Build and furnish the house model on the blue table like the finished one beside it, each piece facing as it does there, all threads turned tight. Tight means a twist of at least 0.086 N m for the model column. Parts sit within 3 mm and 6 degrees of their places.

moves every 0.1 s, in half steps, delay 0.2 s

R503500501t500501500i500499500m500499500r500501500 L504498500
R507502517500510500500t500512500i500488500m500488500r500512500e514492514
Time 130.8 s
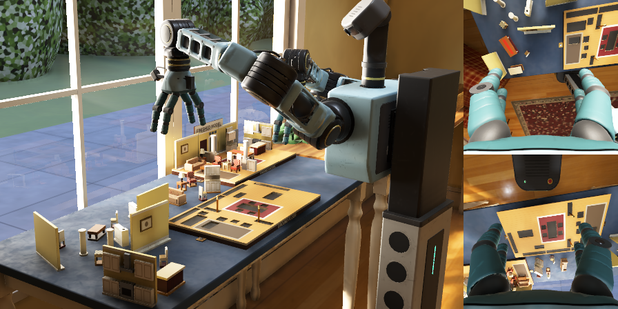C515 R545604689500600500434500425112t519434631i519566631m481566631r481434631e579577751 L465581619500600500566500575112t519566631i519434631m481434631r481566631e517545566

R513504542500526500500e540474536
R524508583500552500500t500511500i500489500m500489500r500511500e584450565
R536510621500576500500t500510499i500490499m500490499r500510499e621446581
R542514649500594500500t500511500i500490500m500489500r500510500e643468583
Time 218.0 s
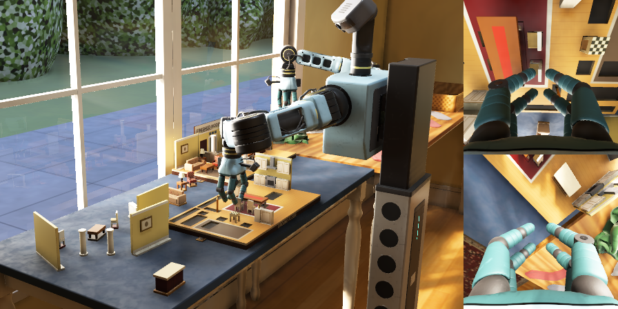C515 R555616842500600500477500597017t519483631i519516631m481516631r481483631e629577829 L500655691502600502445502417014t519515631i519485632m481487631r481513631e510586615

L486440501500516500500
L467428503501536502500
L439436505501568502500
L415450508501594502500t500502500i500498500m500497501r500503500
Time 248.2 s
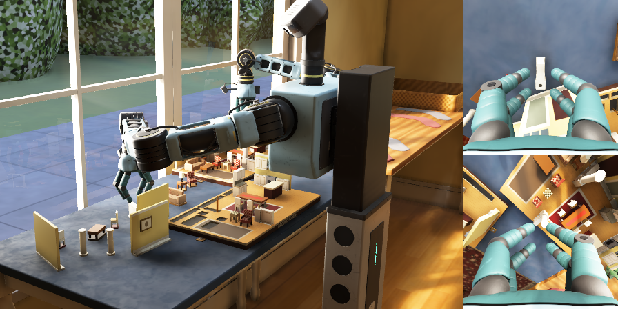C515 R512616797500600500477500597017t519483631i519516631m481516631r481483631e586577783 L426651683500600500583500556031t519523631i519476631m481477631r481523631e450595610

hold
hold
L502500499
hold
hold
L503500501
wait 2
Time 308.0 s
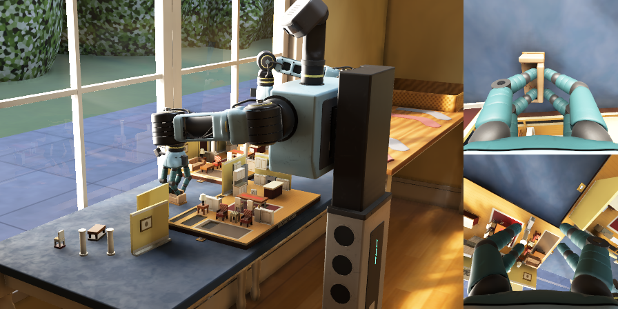C515 R529616786500600500495500400057t519464631i519537631m481536631r481464631e604579780 L454657723500600500563500578005t519510630i519489631m481489630r481510630e456590647

L514378454500460500500
L522380425500436500500
L529400396500410500500
L532424375497392499500e471458391
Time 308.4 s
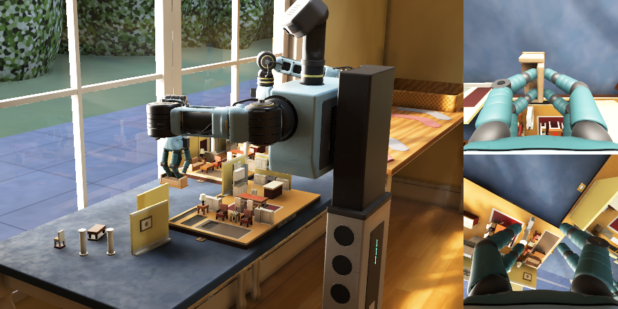C515 R530616786500600500495500400057t519464631i519537631m481536631r481464631e604579780 L456639718499600501548500588005t519510630i519489631m481489630r481510630e452581640

L536444365497382499500e479466388
L538454362497378497500
L540462363497376499500
L538472364497378499500
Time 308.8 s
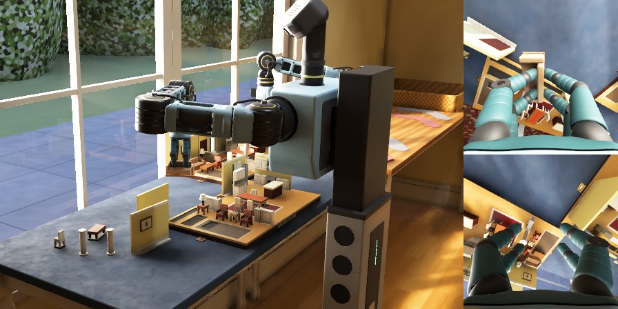C515 R529616786500600500495500400057t519464631i519537631m481536631r481464631e604579780 L461628697499600501486499599005t519510630i519489631m481489630r481510630e448575621

L535500376497388499500
L530534391497404499500
L522574420497430497500
L516600448497454497500
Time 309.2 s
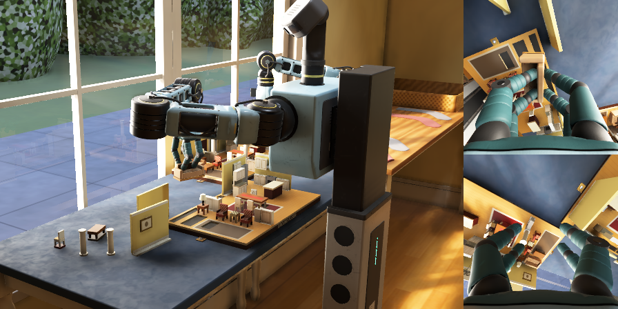C515 R530616786500600500495500400057t519464631i519537631m481536631r481464631e604579780 L467627677499600500430499571005t519510630i519489631m481489630r481510630e449575602

L509606473
L506598487
L502580495
L503562497e499516509
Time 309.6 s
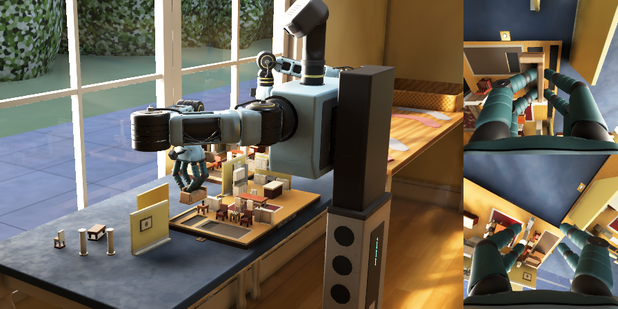C515 R529616786500600500495500400057t519464631i519537631m481536631r481464631e604579780 L469643671500600499417501555005t519510630i519489631m481489630r481510630e451582597

L501544497e499508509
L501530497501500502500e500508504
L501518497
L502510499
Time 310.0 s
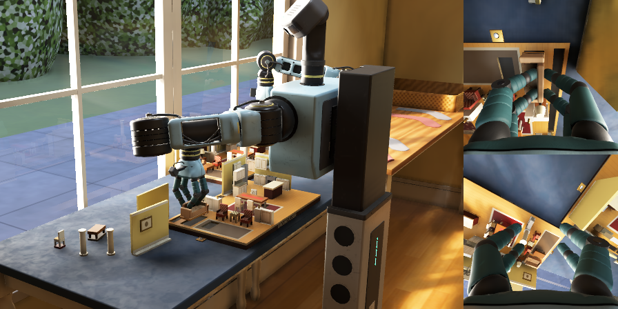C515 R529616786500600500495500400057t519464631i519537631m481536631r481464631e604579780 L469652670500600499417501555005t519510630i519489631m481489630r481510630e450584598

hold
hold
hold
hold
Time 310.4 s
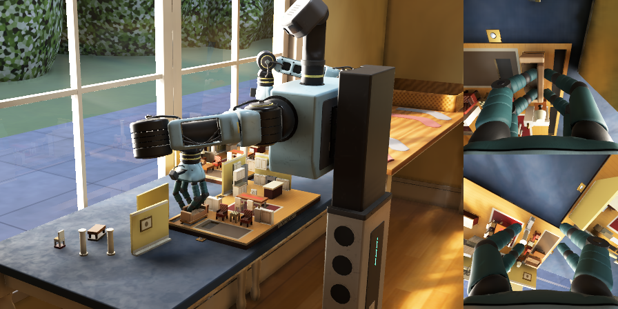C515 R529616786500600500495500400057t519464631i519537631m481536631r481464631e604579780 L469654670500600499417500555005t519510630i519489631m481489630r481510630e451585598

hold
L502502499
L502504499
L502506499
L499506498
L499506498
L501506497
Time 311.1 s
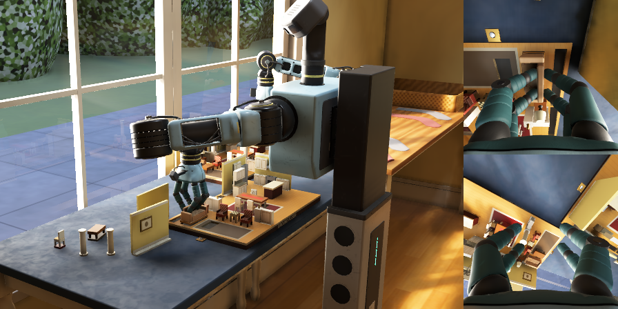C515 R529616786500600500495500400057t519464631i519537631m481536631r481464631e604579780 L469655671500600499417500555005t519510630i519489631m481489630r481510630e450586598

hold
hold
hold
L501502497
